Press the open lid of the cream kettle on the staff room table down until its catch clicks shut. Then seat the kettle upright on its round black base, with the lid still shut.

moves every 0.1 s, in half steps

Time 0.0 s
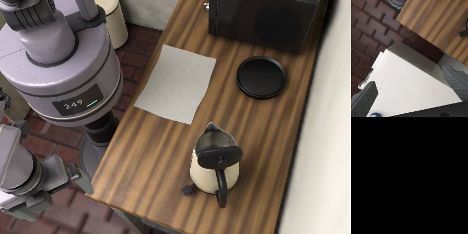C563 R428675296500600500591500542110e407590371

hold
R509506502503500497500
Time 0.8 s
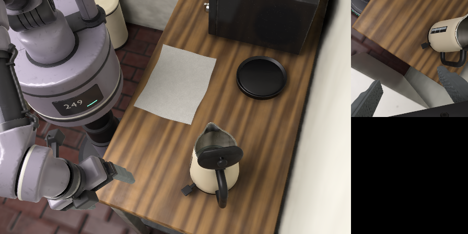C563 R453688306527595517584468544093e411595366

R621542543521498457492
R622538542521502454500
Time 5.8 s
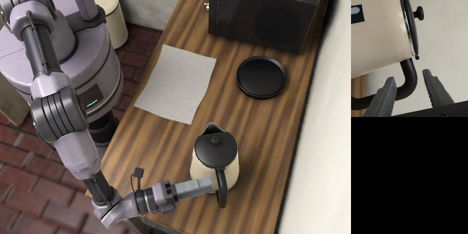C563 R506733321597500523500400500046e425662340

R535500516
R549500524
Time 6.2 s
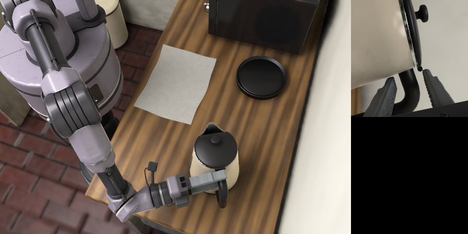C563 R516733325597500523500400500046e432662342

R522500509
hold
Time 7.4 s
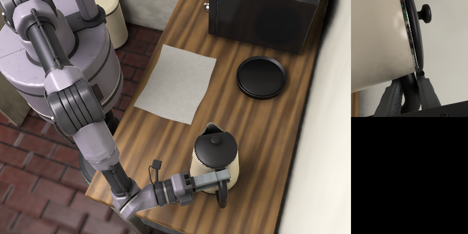C563 R518733326597501523500400502025e434662343

R500490500
R500478500
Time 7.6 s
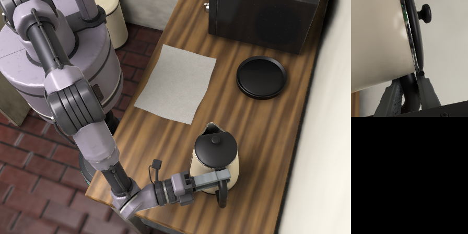C563 R518733326597501523501400502025e434662343

R500456503
R502444507
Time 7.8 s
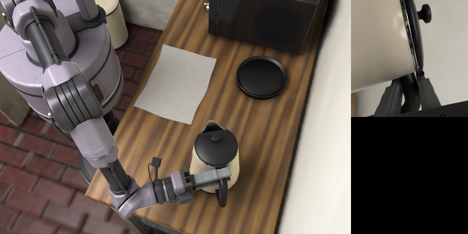C563 R518728326597502523501400503025e434657343

R506450511
R506466511
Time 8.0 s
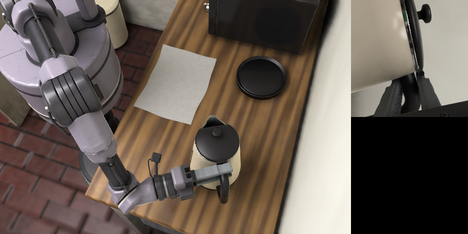C563 R519723328597501523501400502025e434652344

R503482506
hold
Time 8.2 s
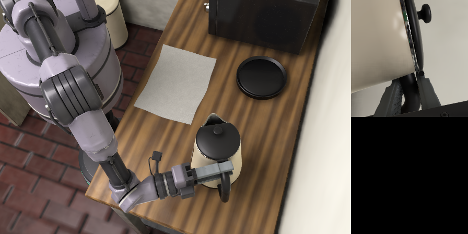C563 R519723328597501523500400503025e435651345

R499492501
R499494501508500500500
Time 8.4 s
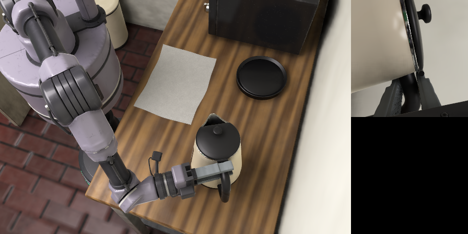C563 R519723328597501523500400503025e435651345

hold
hold
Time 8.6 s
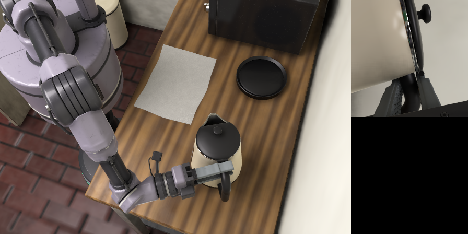C563 R519723328597501523500400501025e435651344

hold
R499494501508500500500
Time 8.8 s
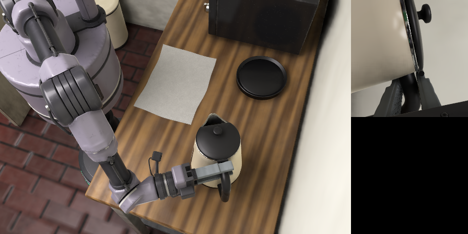C563 R519723328597501523500400501025e435651344

R500492506
R505492513
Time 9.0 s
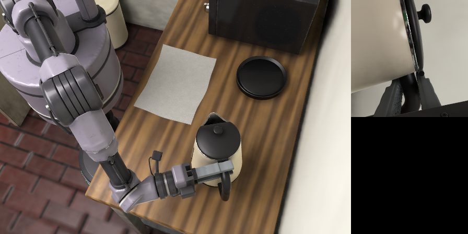C563 R519722329597500523500400501025e435651345

R512490525
R521486542
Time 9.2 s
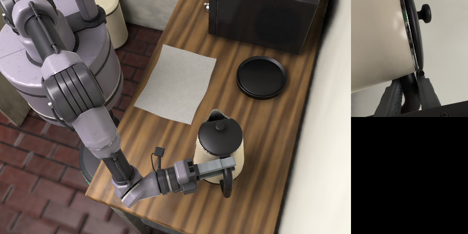C563 R521722332597500522500400501025e436650346

R529482560
R537480578
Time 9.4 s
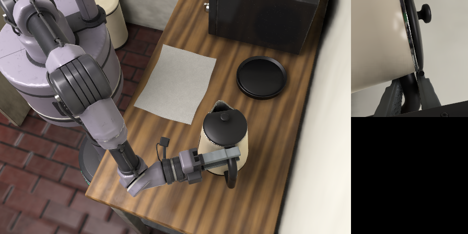C563 R525720339598500522500400501025e440647348

R543480586
R546484592
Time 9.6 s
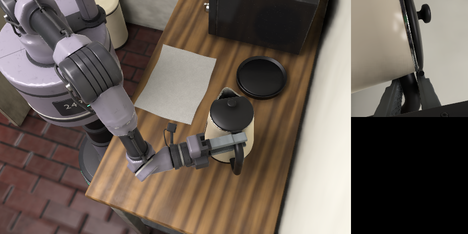C563 R531719349598500521500400501025e446644353

R548486593
R546488594
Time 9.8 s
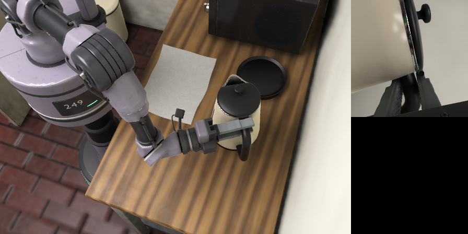C563 R536718359598500522500400501025e452642359

R546490594
R546492594504496501500
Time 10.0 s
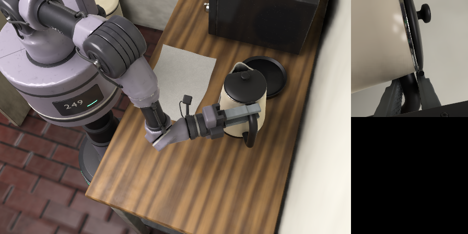C563 R542718369598500522500400501025e457641365

R546496594
R548498593
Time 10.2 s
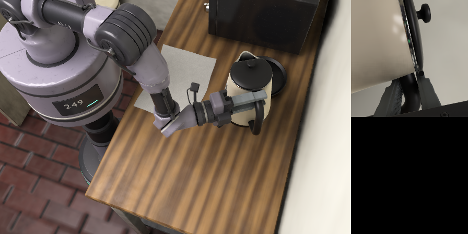C563 R547718379598500522499400502025e463640373

R548502593
R546504594
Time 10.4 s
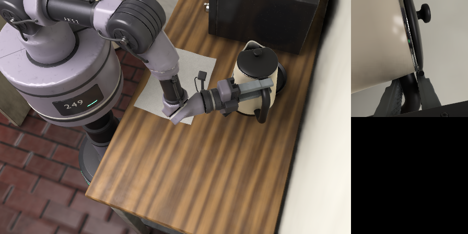C563 R553719390597500522499400502025e468641381

R546506592
R545508587
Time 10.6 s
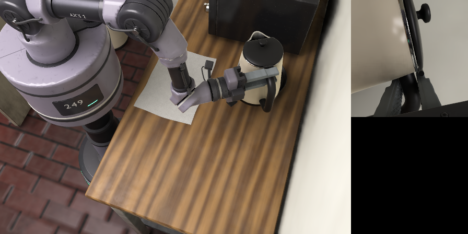C563 R558720400597500522499400502025e472643389

R539508579
R530508565
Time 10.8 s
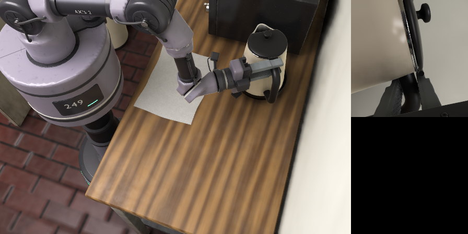C563 R563722408597500522499400502025e475645396

R522504547
R514500529
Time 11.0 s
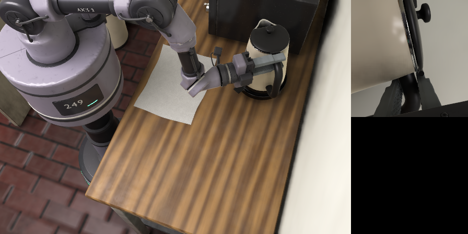C563 R565723413597500523500400502025e476646401

R506496514
R500494506
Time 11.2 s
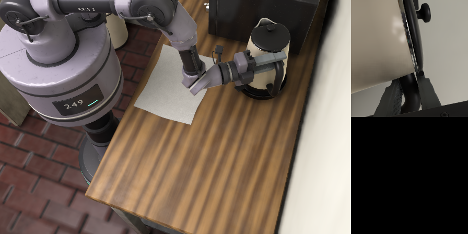C563 R565724414597501523500400502025e477647402

hold
hold
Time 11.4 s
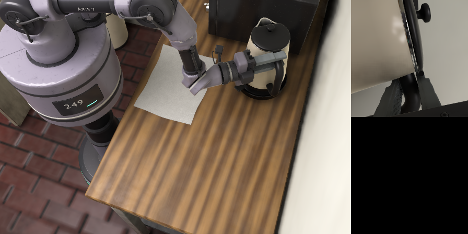C563 R565723414597501523500400502025e477646402

hold
hold
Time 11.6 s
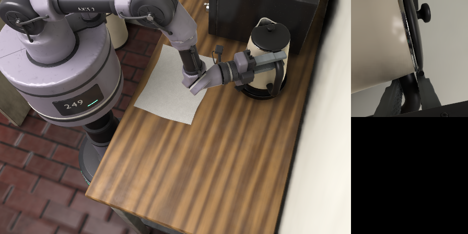C563 R565723414597501523500400502025e477646402

hold
R496492499
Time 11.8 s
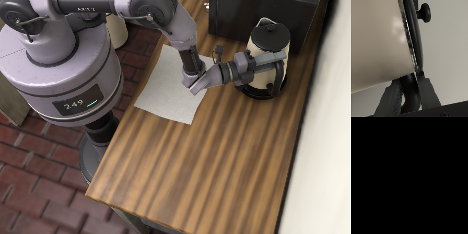C563 R565723414597501523500400502025e477646402

hold
hold
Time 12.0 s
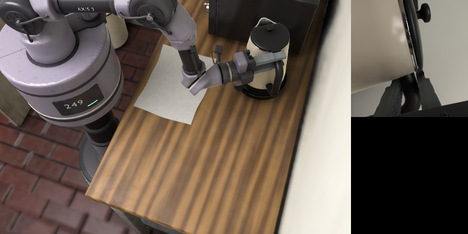C563 R565723414597501523500400502025e476646402

hold
hold
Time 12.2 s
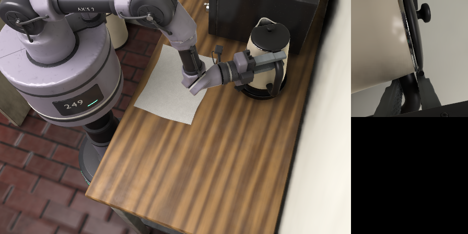C563 R565723414597501523500400502025e476646402

R500502500
R503512497508500500500
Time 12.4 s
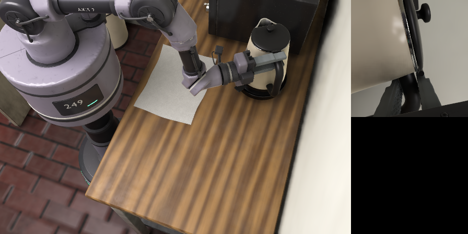C563 R566724413597500523500400501025e477647402

R501518499
R499516499
